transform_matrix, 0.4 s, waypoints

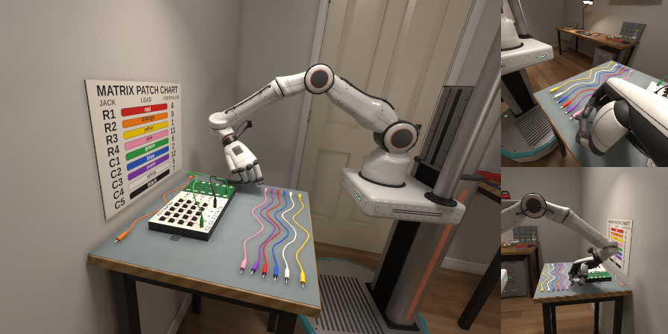R 548 -7 31, -45 -16 -88, -35 94 1, 0, tips 24 51 154, 27 76 156, 9 64 89, -14 61 80, -31 60 72. Base. Camera 587 861 413, 0 -94 -34, -100 -3 9
matrix: -0.820 -0.349 -0.453 0.548 -0.309 0.937 -0.162 -0.007 0.481 0.007 -0.877 0.031; gripper: 0.000; thumb: 0.024 0.051 0.154; index: 0.027 0.076 0.156; middle: 0.009 0.064 0.089; ring: -0.014 0.061 0.080; little: -0.031 0.060 0.072
base: 0.000 0.000 0.000

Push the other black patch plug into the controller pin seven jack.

matrix: -0.958 -0.244 -0.153 0.584 -0.258 0.963 0.078 0.001 0.129 0.114 -0.985 0.080; thumb: 0.028 0.074 0.142; index: 0.031 0.056 0.142; ring: -0.014 0.060 0.080; little: -0.030 0.059 0.072
